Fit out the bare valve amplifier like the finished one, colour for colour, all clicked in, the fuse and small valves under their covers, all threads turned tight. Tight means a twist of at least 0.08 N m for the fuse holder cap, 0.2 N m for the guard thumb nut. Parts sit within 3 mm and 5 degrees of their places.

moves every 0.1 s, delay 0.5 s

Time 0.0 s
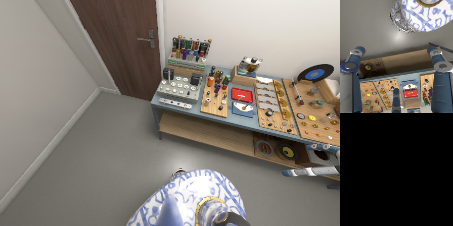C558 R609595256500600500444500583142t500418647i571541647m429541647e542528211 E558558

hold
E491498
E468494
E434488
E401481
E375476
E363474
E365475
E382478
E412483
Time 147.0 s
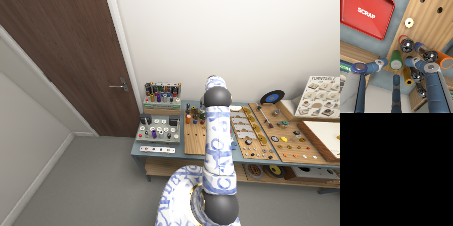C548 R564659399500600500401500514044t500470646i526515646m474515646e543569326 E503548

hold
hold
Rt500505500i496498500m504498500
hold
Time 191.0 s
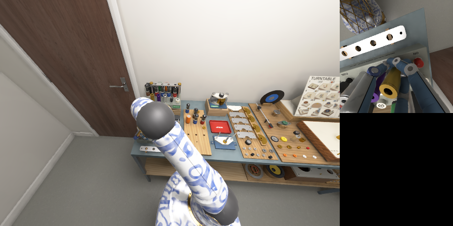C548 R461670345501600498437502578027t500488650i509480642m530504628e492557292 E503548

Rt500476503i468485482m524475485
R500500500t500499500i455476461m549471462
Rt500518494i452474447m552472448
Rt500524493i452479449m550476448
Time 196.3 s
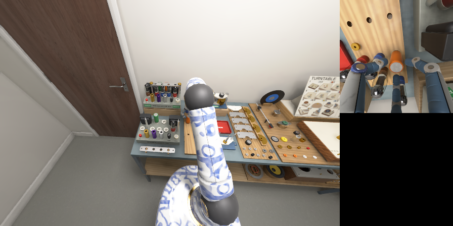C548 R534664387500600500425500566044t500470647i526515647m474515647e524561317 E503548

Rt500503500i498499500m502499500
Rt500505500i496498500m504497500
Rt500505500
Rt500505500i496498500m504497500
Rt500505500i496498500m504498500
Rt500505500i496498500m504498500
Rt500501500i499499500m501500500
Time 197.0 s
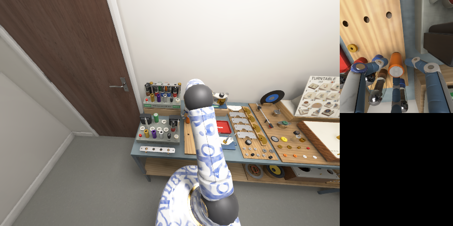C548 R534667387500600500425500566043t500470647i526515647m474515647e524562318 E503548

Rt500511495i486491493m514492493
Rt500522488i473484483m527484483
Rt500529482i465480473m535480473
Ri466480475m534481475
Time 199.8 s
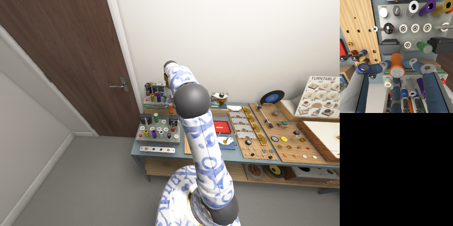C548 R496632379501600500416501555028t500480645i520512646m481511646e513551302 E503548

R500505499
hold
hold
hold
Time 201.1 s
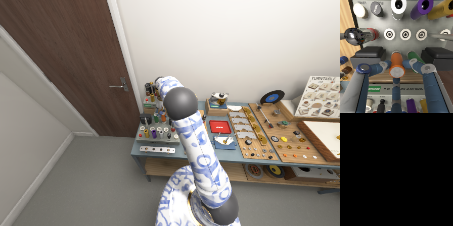C548 R488650377500600500415500552028t500480645i520512646m481511646e508556305 E503548

hold
hold
hold
R500505499
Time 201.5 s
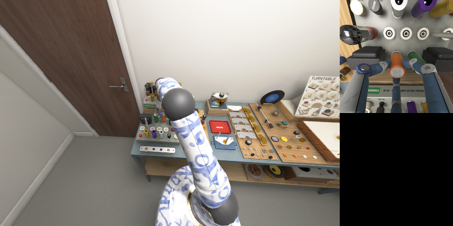C548 R487652377500600500415500552028t500480645i520512646m481511646e506557305 E503548

R500511499
R500513499
R500515499
R500515499t500527484i467480476m533481476
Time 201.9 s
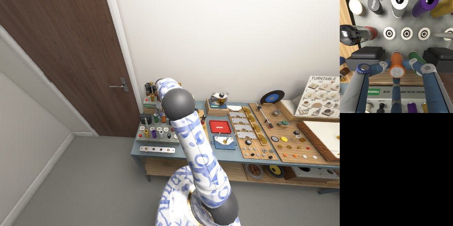C548 R488653377500600500415500552028t500480646i520512646m481511646e506557306 E503548

R500514499
hold
hold
R499509499
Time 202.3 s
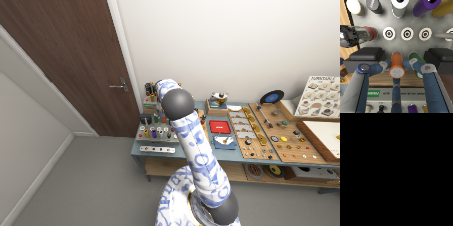C548 R487655378499600501415499552027t500480646i520512645m481511645e506558307 E503548

R499504499
R499500499
R500497499
R500497499
R500497499
hold
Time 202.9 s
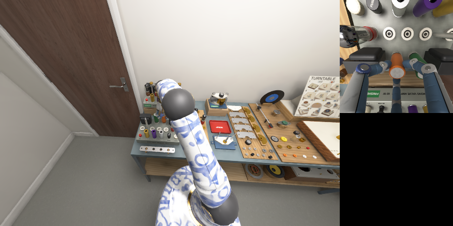C548 R488654377499600500415499552027t500480645i519512645m481512645e506557306 E503548

hold
Rt500514494i482489491m518489491
Rt500501500i499500500m501500500
Rt500499500i501500500m499500500
Rt500499500i501501500m499501500
Rt500498499i501500499m499500499
Rt500498499i502501499m499500499
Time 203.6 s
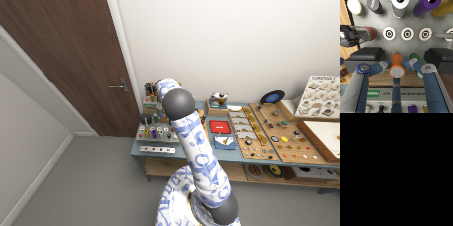C548 R488654377500600500415500552028t500480645i520512645m481511645e507557305 E503548

Rm500500499
R500500500i501500500
hold
Ri499500500
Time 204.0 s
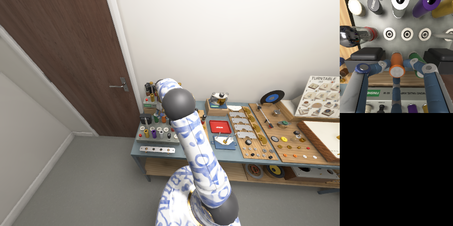C548 R488654377500600500415500552033t500477646i522514646m478513646e507557306 E503548

Ri499500500
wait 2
R500490500
R500479500
R500471500
R504471501t500495501i503501501m497502501
R518480506t500492501i506503501m494503501
R534491512t500492501i506503501m494503501
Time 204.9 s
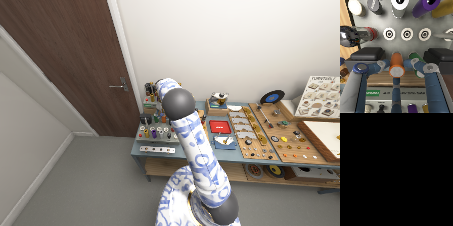C548 R488652377500600500415500552035t500476645i522514645m478513646e507557305 E503548

R544500516
R548506517i503501500m497501500
R548508517500501499500m498501500
R548509517i501500500e514508515
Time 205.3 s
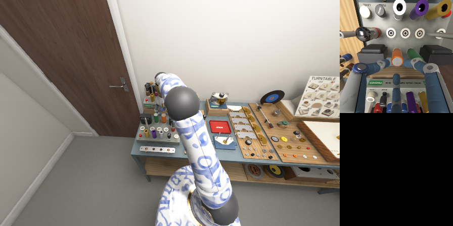C548 R489642378500600500415500552038t500473645i523514646m477514646e509554303 E503548

R548509517t500499500e514509516
R548508517e517510516
R548508516e520511516
R547508516500501500500e521513517
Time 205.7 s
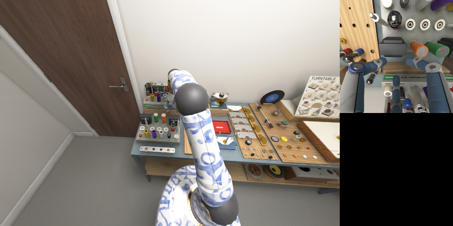C548 R510643386500600500415500553050t500467646i529517646m471516646e517555309 E503548

R546508516e521515517
R543508515
R532510511
R519511507
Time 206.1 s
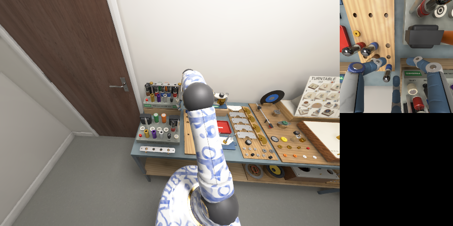C548 R527646392500600500415500553052t500466646i529517646m471517647e522558314 E503548

R508507503
R503503501
hold
hold
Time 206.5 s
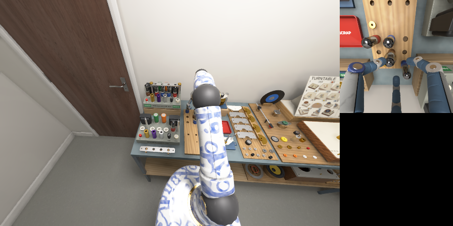C548 R547650400500600499416500554052t500466646i529517646m471517647e533566323 E503548

hold
R500510500
R500520500
R500525501
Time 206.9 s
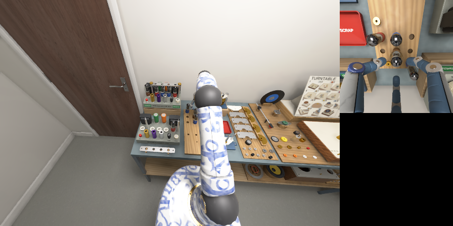C548 R549653401500600500416500554052t500466646i529517646m471517647e534567324 E503548

R500524500
R500522500
R500520500
R500512500
hold
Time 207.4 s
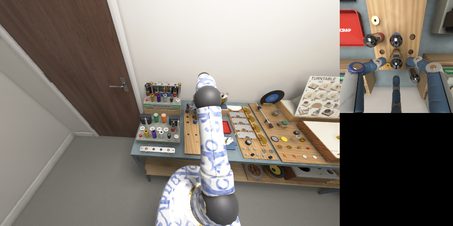C548 R549657401500600500416500554052t500466646i529517646m471517647e534569325 E503548

hold
hold
R500500500t500502500i498499500m502499500
Rt500504500i496498500m504498500
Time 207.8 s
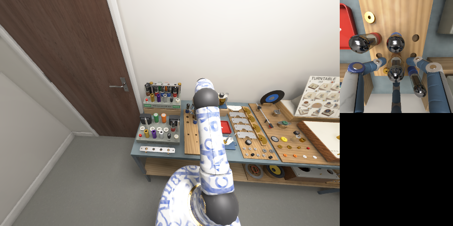C548 R549667401500600500416500554052t500466646i529517646m471517647e534573328 E503548

hold
Rt500504500i496498500m504498500
Rt500504500i496497500m504498500
Rm504498500
Rt500499500i499499500m504498500
Rt500505498i493496497m507496497
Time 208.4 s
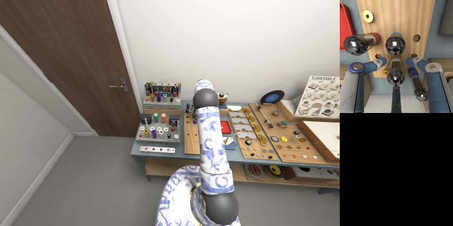C548 R549667401500600500416500554047t500469646i527516646m473516647e534573328 E503548

Rt500517493i479488489m520488489
Rt500527487i467482479m531482479
Rt500529485i465480476m533481477
Rt500528486i466480477
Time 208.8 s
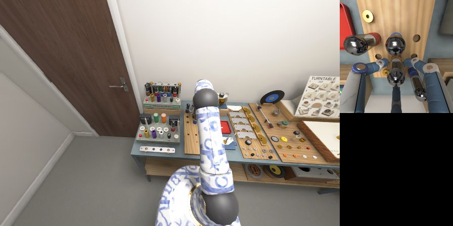C548 R549667401500600500416500554040t500472646i524514647m476514647e534573328 E503548

Ri467480477
hold
hold
R500489500
